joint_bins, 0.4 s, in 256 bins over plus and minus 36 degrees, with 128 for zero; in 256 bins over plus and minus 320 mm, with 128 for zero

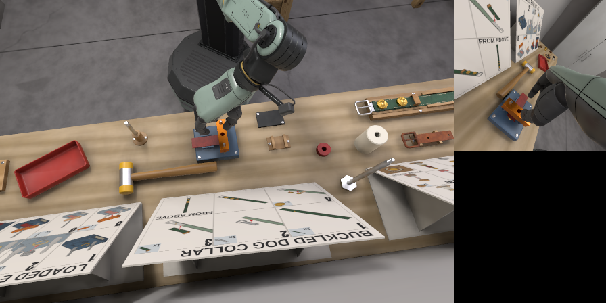R joints -50 58 53 -44 -108 78, 642 452 111, 5 -5 -100, 72 -69 7, 19, tips 20 30 148, 20 83 150, 8 52 89, -13 49 79. Torso joints 561. Base. Camera 866 622 708, -29 -18 -94, -50 87 -1

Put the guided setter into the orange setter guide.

144 95 203 142 135 97 40 128 126 129 128 130 129 128 128 128 128 128 129 128 128 128 128
